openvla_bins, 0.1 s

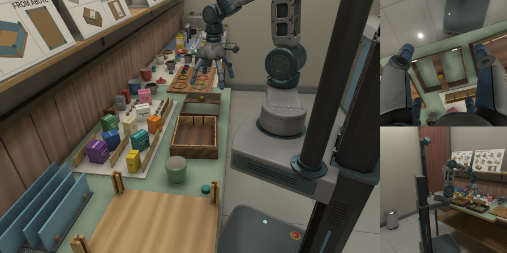R 98 -213 1128, 2 84 54, -94 20 -27, 160, tips 0 -93 158, 93 0 158, 0 93 158, -93 0 158. Base. Camera 600, -2 -84 -54

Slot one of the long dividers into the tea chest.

125 129 128 127 132 132 243 128 138 128 119 128 128 128 118 128 138 128 128 128 128 128
